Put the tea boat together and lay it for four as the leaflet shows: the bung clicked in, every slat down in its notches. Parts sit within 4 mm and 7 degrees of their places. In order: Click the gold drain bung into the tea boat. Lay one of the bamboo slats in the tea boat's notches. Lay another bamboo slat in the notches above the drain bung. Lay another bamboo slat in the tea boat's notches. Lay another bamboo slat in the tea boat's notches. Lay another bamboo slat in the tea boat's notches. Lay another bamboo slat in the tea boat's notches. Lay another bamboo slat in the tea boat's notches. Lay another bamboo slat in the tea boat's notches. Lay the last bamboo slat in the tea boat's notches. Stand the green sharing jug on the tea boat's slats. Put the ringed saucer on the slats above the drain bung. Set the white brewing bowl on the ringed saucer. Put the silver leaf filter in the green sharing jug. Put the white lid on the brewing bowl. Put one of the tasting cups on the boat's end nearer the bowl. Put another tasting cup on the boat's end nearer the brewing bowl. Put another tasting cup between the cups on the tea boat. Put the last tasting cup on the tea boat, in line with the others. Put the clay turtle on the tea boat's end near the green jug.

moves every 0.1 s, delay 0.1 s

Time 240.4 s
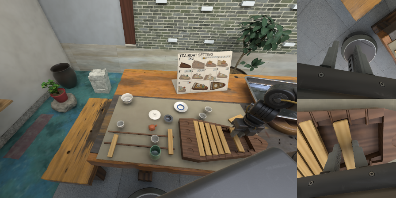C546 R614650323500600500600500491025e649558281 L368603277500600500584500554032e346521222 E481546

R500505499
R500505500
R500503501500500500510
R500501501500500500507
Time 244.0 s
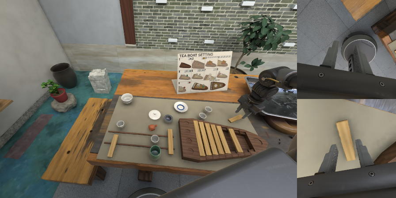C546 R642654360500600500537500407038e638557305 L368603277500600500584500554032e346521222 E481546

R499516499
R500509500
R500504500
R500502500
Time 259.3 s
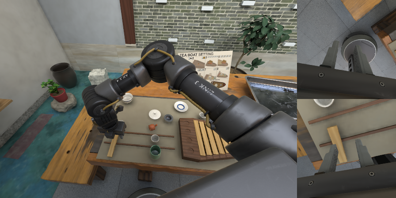C546 R456644319502600509599499487038e507548334 L368602277500600500584500554032e346520222 E481546

R487513500
R496506500
hold
hold
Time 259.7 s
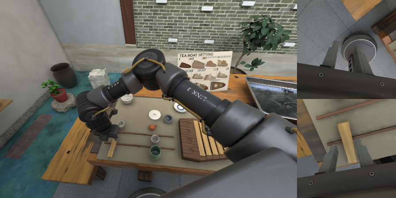C546 R451649319501600509599500487038e501552329 L368603277500600500584500554032e346521222 E481546

hold
R500509497
R500518494
R500524494
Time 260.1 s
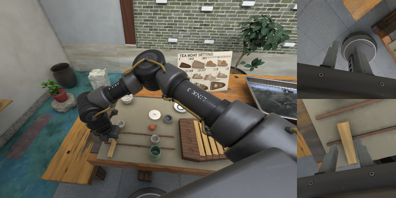C546 R451651318501600509599500487038e501553330 L368603277500600500584500554032e346521222 E482546

R499521498
R500515499
R501508500
R501504500
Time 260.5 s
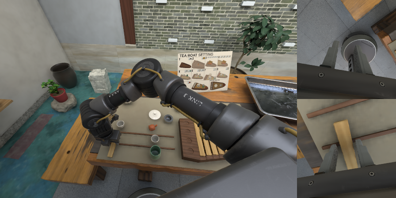C546 R451659317501600509599500487038e499559328 L368603277500600500584500554032e346521222 E481546

hold
hold
hold
R500500500500500500478
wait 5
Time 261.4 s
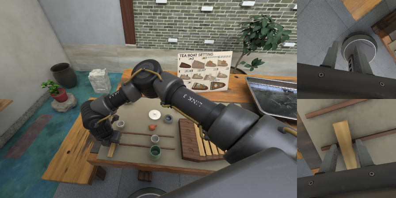C546 R451660317501600509599500487038e499560328 L368603277500600500584500554032e346521222 E481546

hold
hold
hold
hold
R505494500
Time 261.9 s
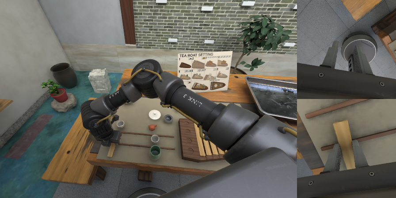C546 R451660317501600509599500487025e499560328 L368603277500600500584500554032e346521222 E481546

R514485502
R529477504
R543476506
R553477508499499500500
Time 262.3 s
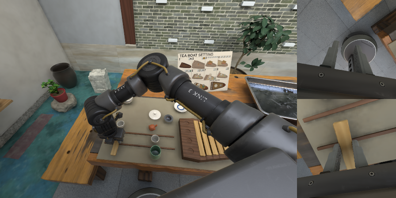C546 R458653318501600510599501487025e504556332 L368603277500600500584500554032e347521222 E482546

R556478508e546478524
R556479508498500499500
R556478507
R557481506498500499500
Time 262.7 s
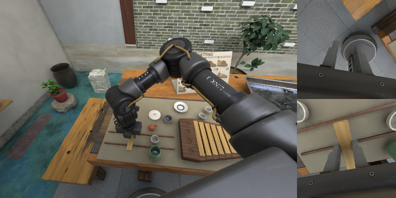C546 R479645321501600509599501488025e522549341 L368603277500600500584500554032e346521222 E481546

R558484506
R559489505e555488510
R560494505499499500500e558492507
R561498504e561497504
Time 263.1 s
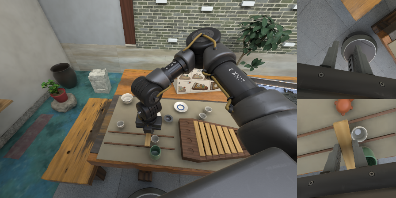C546 R501639323500600507599500488025e543543347 L368603277500600500584500554032e346521222 E481546

R561500504498500500500e564500500
R561502503
R560502502
R560503501499499499500
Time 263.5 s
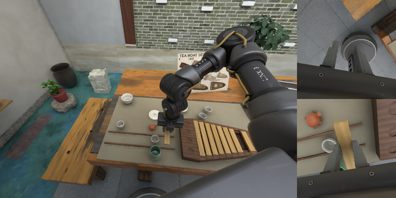C546 R525639325500600506599501488025e568542348 L368603277500600500584500554032e346521222 E482546

R560503501
R559503501499499500500
R560503500e573504466
R560503500499500500500
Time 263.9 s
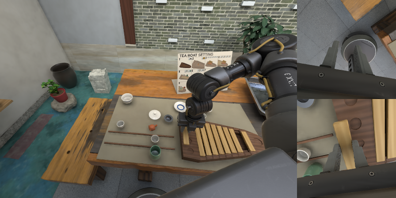C546 R548640325500600504599500490025e596545341 L368603277500600500584500554032e346521222 E482546

R560503499
R560504498499500499500
R560503498499499500500
R560503497
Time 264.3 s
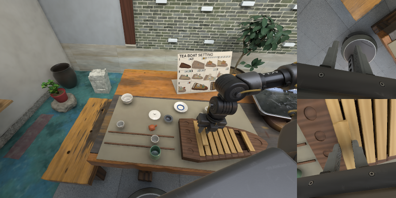C546 R572642325500600503599500490025e624548322 L368603277500600500584500554032e346521222 E481546

R560503497499500500500
R559503496
R559503495499500499500
R559504495499499499500
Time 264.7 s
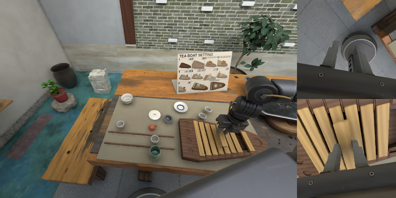C546 R595643324500600501600501490025e643554297 L368603277500600500584500554032e346521222 E481546

R559505495
R554507495e512501460
R543510496e507494475
R528510498
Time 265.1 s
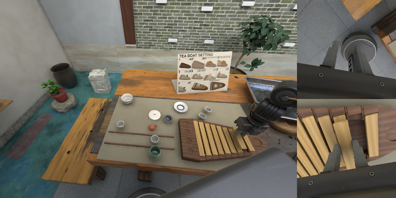C546 R615645322500600501600501491025e650558277 L368604277500600500584500554032e346521222 E482546

R513506500500500500500
hold
hold
hold
R499507500
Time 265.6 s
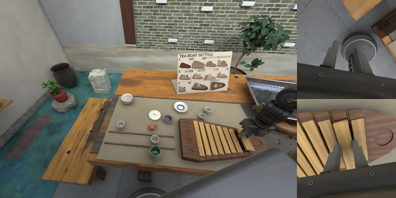C546 R623648321500600500600500491025e651556273 L368603277500600500584500554032e346521222 E482546

R499512500
R499512500
R499507500500499500500
R500504500
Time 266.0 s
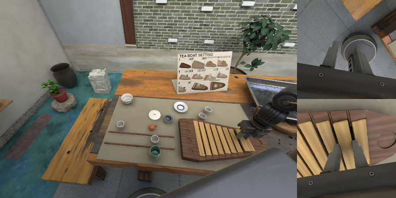C546 R622652321500600500600500491025e651556275 L368603277500600500584500554032e346521222 E481546

R500502499500500500510
R500500500500500500507
hold
R500500500
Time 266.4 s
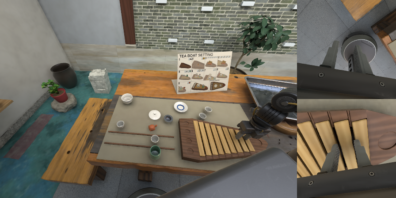C546 R622652321500600500600500492034e651556275 L368603277500600500584500554032e346521222 E481546

R500499500
R500492499
R497485501500500500540
R481483506500500500540
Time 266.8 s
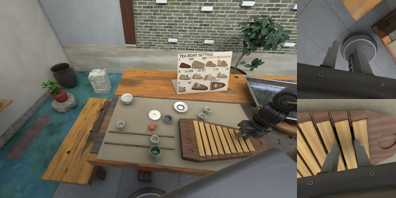C546 R622651321500600500600500492032e651556275 L368603277500600500584500554032e346521222 E481546

R462486513500500500540
R449490518
R446493519
R446494517
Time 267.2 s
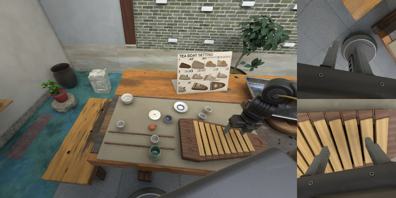C546 R608645326500600501600500492074e648555284 L368603277500600500584500554032e346521222 E481546

R445494513
R444494509
R443494507
R443495504e461492552 Le501500500
